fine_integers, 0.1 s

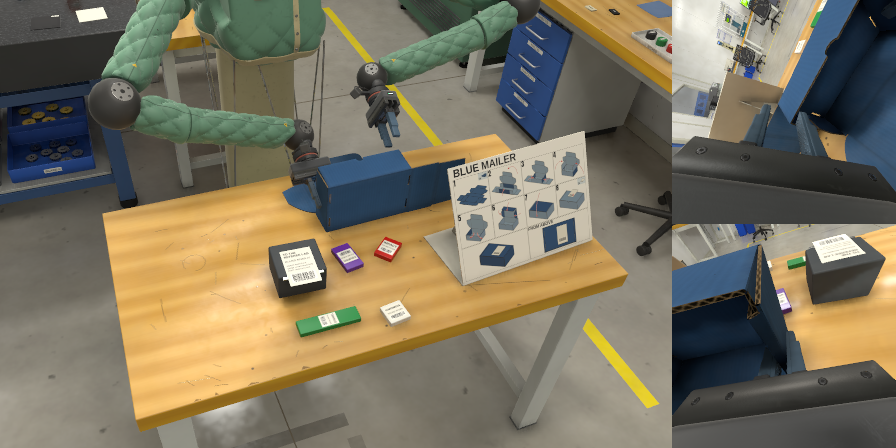R 693 -65 67, 89 0 -46, 0 -100 0, 8. L 641 156 192, 93 -12 -35, -36 -22 -91, 37. Base. Camera 1864 -549 1177, -67 30 -68, 38 92 4
69288,-6481,6683,-26855,32,-16265,827,64134,15556,19167,-16272,14159,-12472,3735,0,0,0

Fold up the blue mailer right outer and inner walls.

69302,-6512,6664,-26866,44,-16307,4,66019,17154,19447,-18051,14487,-11612,4085,0,0,0
